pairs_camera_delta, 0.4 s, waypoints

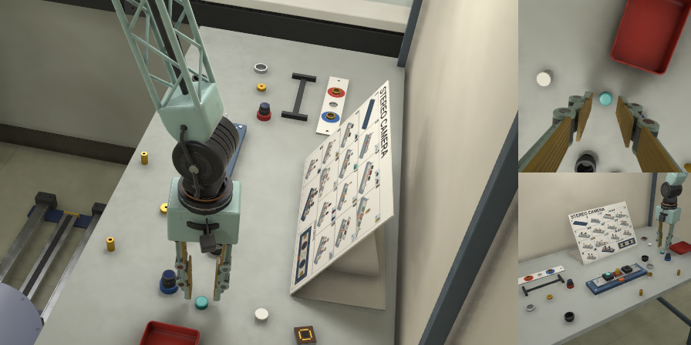R -106 214 1230, -7 74 67, -100 -6 -4, 42. Base. Camera 1851, 8 -74 -67

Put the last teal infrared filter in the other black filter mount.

position x=-4 y=+23 z=+21 rotation rx=+0.0 ry=-0.3 rz=-0.1 | base forward=+0 left=+0 turn_left=+0.0
